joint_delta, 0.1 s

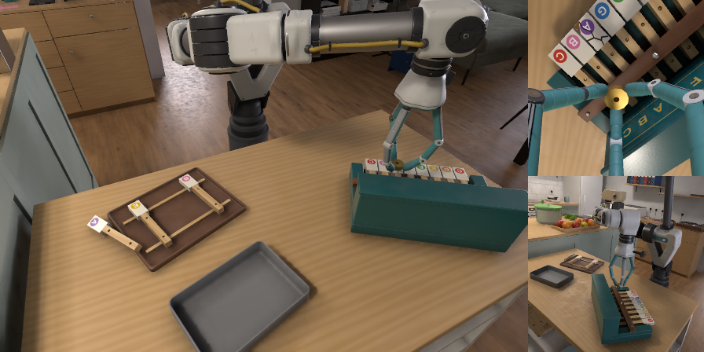R joints 125 6 -94 63 -74 96 -107, 647 103 109, 0 0 -100, 96 -28 0, 22, tips 0 -17 199, 15 9 199, -15 9 199. Torso joints 138. Base. Camera 1036 -366 536, -70 29 -65, 39 92 0

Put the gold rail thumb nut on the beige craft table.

R497625507697500482601485t500508498i488494496m513492495 B500500500
